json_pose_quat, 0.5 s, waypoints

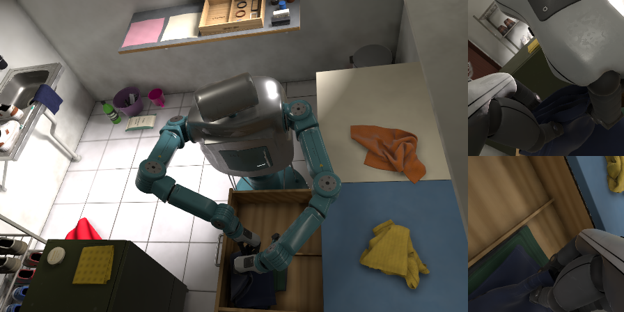R 555 6 841, 31 -30 -90, 5 95 -30, 0, tips 14 36 125, 22 50 125, 8 51 126. L 620 2 843, 0 -20 -98, -4 98 -20, 0, tips 22 -45 123, 21 -59 126, 5 -49 123. Base. Camera 1018 292 2121, -56 -22 -79, -5 97 -24
{"right": {"position": [0.555, 0.006, 0.841], "rotation": [0.160, -0.002, 0.975, -0.152], "gripper": 0.000, "thumb": [0.014, 0.036, 0.125], "index": [0.022, 0.050, 0.125], "middle": [0.008, 0.051, 0.126]}, "left": {"position": [0.620, 0.002, 0.843], "rotation": [0.001, 0.020, -0.995, 0.101], "gripper": 0.000, "thumb": [0.022, -0.045, 0.123], "index": [0.021, -0.059, 0.126], "middle": [0.005, -0.049, 0.123]}, "base": [0.000, 0.000, 0.000]}

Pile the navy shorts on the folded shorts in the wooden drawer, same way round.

{"right": {"position": [0.558, 0.066, 0.788], "rotation": [0.150, -0.007, 0.972, -0.181], "thumb": [0.019, 0.070, 0.108], "index": [0.018, 0.028, 0.115], "middle": [0.005, 0.039, 0.119]}, "left": {"position": [0.621, 0.062, 0.789], "rotation": [-0.001, 0.023, -0.991, 0.134], "thumb": [0.020, -0.070, 0.109], "index": [0.019, -0.034, 0.115], "middle": [0.005, -0.045, 0.120]}}
